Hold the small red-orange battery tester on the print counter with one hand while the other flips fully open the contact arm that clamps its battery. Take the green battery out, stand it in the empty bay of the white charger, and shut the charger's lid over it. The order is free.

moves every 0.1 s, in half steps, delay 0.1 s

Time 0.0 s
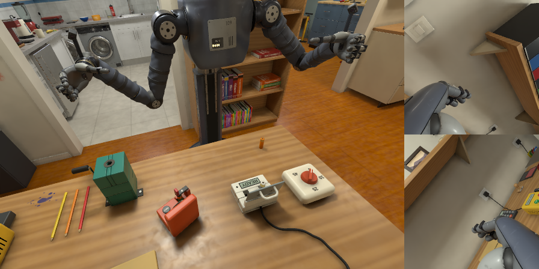C539 R414545377582499442442503418096t515488623i521606624m504606625r487607622l472604602e431607456 L589537392408489462461510592096t515512623i521394624m504394625r487393622l472396602e627588501

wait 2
Ri501500500r500489501l500498501
Ri502500500m501500500r500458494l502476507
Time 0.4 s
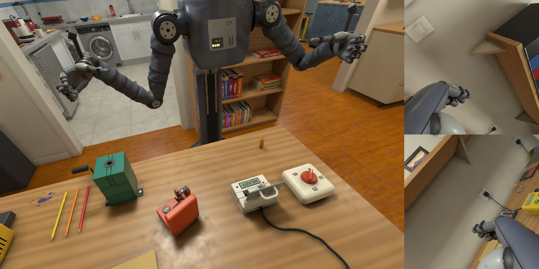C539 R414545377582499442442503418096t515488623i521606624m504606625r487606622l472604602e431607456 L589537392408489462461510592096t515512623i521394624m504394625r487393622l472396602e627588501

Ri502500500m502500500r502437467l506446496
Rm502500500r503451448l507440468
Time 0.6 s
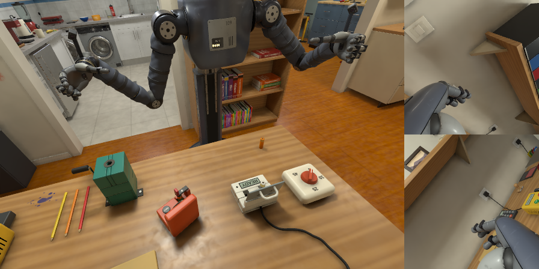C539 R414545377582500442442503418096t515488623i523605624m505606625r487575620l473588608e431607456 L589537392408489462461510592096t515512623i521394624m504394625r487393622l472396602e627588501

Rl505463455
Rl501490466
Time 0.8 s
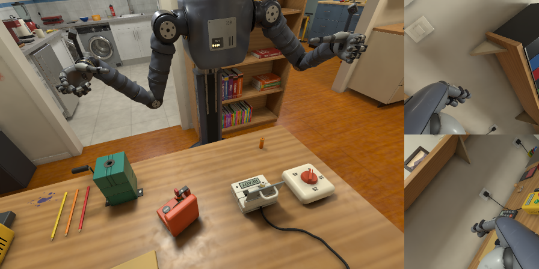C539 R414545377582499442442503418096t515488623i523605624m506606625r490540580l478541585e431607456 L589537392408489462461510592096t515512623i521394624m504394625r487393622l472396602e627588501

Rl500500486
Rr500500498l500502495
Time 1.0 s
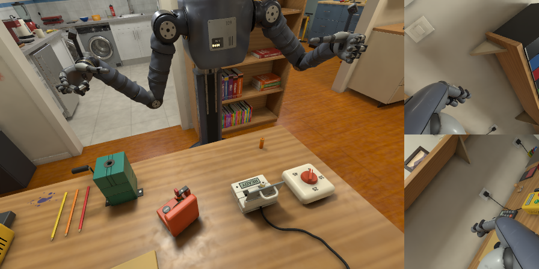C539 R414545377582500442442503418096t515488623i523606624m506606625r490540571l479538564e431607456 L589537392408489462461510592096t515512623i521394624m504394625r487393622l472396602e627588501

Rr500501496l500501497 Lm500502500
Li498500500m500519499r500511501l500502501
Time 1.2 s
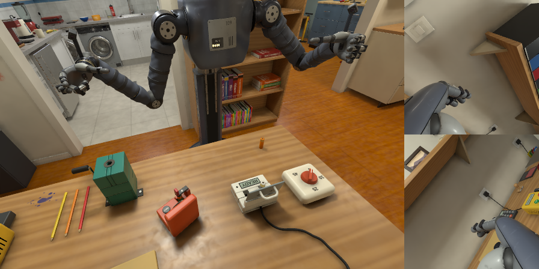C539 R414545377582500442442503418096t515488623i523606624m506606625r490540570l479539561e431607456 L589537392408489462461510592096t515512623i521394624m504394625r487393622l472396602e627588501

Rr500500498 Li496500500m500544485r500542494l502524507
Rr500500499 Li495500500m502554462r502563467l506554496
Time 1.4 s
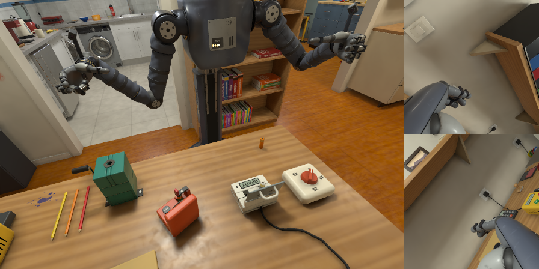C539 R414545377582500442442503418096t515488623i523606624m506606625r490540567l478539560e431607456 L589537392408489462461510592096t515512623i520394624m504407625r487401622l472398604e627588501

Lm502540457r503549448l507560468
Li498500500m502516470l505537455
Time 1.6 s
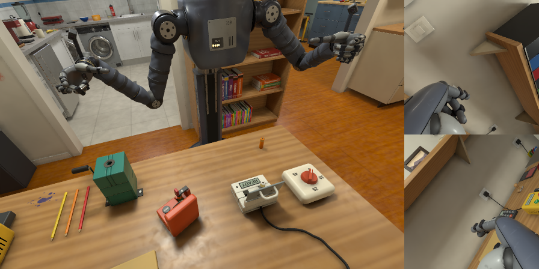C539 R414545376582500442442503418096t515488623i523606624m506606625r490540566l478539560e431607456 L589537392408489462461510592076t515512623i517395624m505448598r489451601l476439605e627588501

Lr501503481l501510466
Lm500501494l500500486
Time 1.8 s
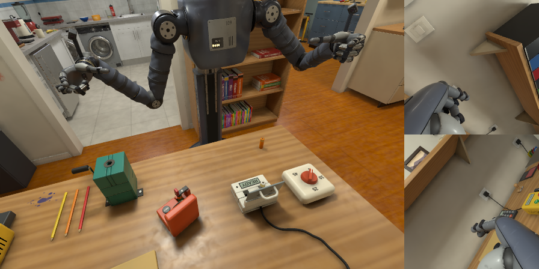C539 R414545377582499442442503418096t515488623i523606624m506606625r490540566l478539560e431607456 L589537392408489462461510592071t515512623i516395624m506456579r490460572l479463569e627588501

Rt500501500i500498501m500499500 Lt500499500i500501500m500500496r500500495l500499494
R505502493499498502500t500509501i500488501m500491500 L495502496t500491501i500509501m500500497
